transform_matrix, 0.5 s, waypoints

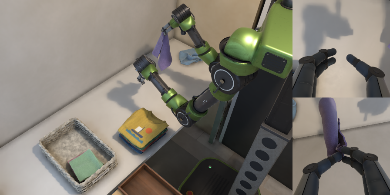R 652 -178 1168, 60 4 -80, 8 99 11, 0, tips 0 -7 141, 12 8 144, -12 7 143. L 624 48 970, 31 -11 -94, -5 -99 10, 22, tips 0 20 145, 12 -19 147, -12 -19 147. Base. Camera -140 978 2050, 44 -54 -72, -77 -64 1
right matrix: -0.795 0.083 0.601 0.652 0.130 0.991 0.036 -0.178 -0.593 0.106 -0.798 1.168; gripper: 0.000; thumb: 0.000 -0.007 0.141; index: 0.012 0.008 0.144; middle: -0.012 0.007 0.143
left matrix: 0.949 -0.053 0.310 0.624 -0.018 -0.993 -0.113 0.048 0.314 0.102 -0.944 0.970; gripper: 0.022; thumb: 0.000 0.020 0.145; index: 0.012 -0.019 0.147; middle: -0.012 -0.019 0.147
base: 0.000 0.000 0.000

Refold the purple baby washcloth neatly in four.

right matrix: -0.795 0.082 0.601 0.652 0.129 0.991 0.036 -0.178 -0.593 0.106 -0.798 1.168; thumb: 0.000 0.015 0.128; index: 0.012 -0.010 0.135; middle: -0.012 -0.011 0.135
left matrix: 0.657 -0.542 0.523 0.660 -0.340 -0.833 -0.436 -0.039 0.673 0.109 -0.732 0.970; gripper: 0.026; thumb: 0.000 0.023 0.146; index: 0.012 -0.021 0.147; middle: -0.012 -0.021 0.147
